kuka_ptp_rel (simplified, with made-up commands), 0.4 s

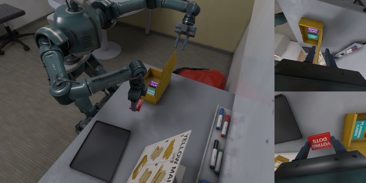R joints 84 39 -76 88 85 -101 38, 516 -205 857, 0 0 -100, -17 99 0, 69. L joints 106 39 -100 62 136 -82 -68, 576 186 975, 0 -62 -79, 100 -1 0, 32. Torso joints 258. Base. Camera 773 -712 1531, -31 62 -72, 88 47 3

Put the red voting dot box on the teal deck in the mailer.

R: PTP_REL {A1 -0.06, A2 -13.41, A3 -0.12, A4 -4.38, A5 -1.83, A6 -0.28, A7 13.23}
R: GRIP(66.9)
